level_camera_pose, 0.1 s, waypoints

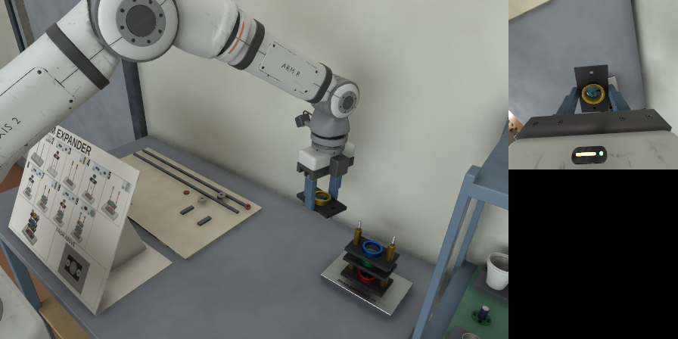R 142 457 661, -1 100 0, 83 1 56, 55. Base. Camera 629, 0 51 86, 100 0 0
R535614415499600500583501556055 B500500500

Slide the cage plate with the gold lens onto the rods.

R541613410500600500578500562046 B500500499
